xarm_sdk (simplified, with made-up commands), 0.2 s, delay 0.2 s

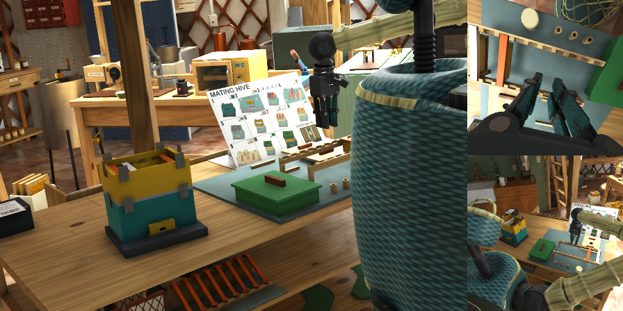R 617 -271 187, 1 1 -100, 6 100 1, 22. Base. Camera -737 1053 654, 78 -56 -28, -60 -79 -10
arm.set_servo_cartesian([616.8, -271.1, 186.6, 179.5, 0.3, 176.3])
arm.set_gripper_position(163)
base.move(0.0, 0.0, 0.0)

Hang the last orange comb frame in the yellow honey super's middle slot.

arm.set_servo_cartesian([606.6, -361.4, 166.7, 179.9, 0.0, 177.2])
base.move(0.0, 0.1, 0.0)
